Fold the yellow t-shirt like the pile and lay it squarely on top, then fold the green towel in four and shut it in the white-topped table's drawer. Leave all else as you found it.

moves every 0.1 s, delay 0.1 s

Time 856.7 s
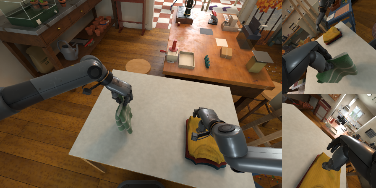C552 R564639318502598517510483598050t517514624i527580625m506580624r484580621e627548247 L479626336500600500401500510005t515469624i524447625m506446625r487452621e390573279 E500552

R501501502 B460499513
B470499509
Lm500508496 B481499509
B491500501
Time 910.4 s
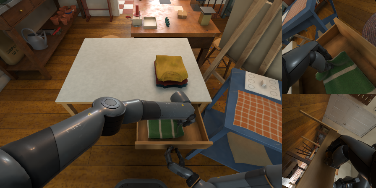C553 R540682294500521598400500500017t517528623i525562625m506560624r487555620e610594252 L559677329477597500403477500005t515469624i524448625m506447625r487452621e475585289 E500552

L497497495
hold
hold
Lm500507497
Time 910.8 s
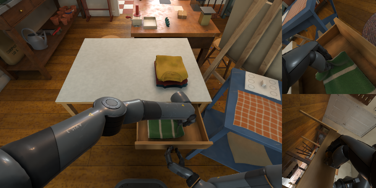C553 R540682294500521598400500500017t517528623i525562625m506560624r487555620e610594252 L559678329477597500403477500005t515469624i524448625m506447625r487452621e476585288 E500552

Lt502487496i500502499m500498500r499492502
Lt501506499i502482501m500485500r498479502
Lt501520499i503474500m500473500r497468501
Lt501523499i502477499m500478499r498477500
Li502482499m500485500r499489498
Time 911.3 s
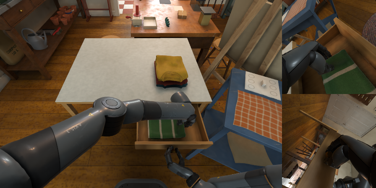C553 R540682294500521598400500500017t517528623i525562625m506560624r487555620e610594252 L559678329477597500403477500035t516479624i526428626m506427625r485427623e476585288 E500552

Lt500507500i501491499m500493499r499493498
Li500496500m500496500
hold
hold
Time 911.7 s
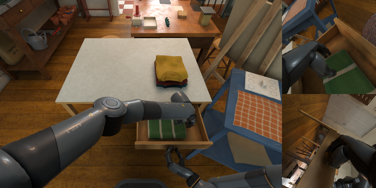C553 R540682294500521598400500500017t517528623i525562625m506560624r487555620e610594252 L559678329477597500403477500058t516491624i527416625m506417625r484417621e476585288 E500552

hold
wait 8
Le508505494
Le507508492
hold
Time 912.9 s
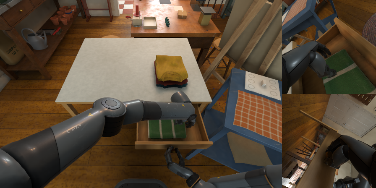C553 R540682294500521598400500500017t517528623i525562625m506560624r487555620e610594252 L559677329477597500403477500058t516491624i527416625m506416625r484416621e475586288 E500552

L496495496
L496492496
L496489496501500499500
L496486497501500498500e496502501
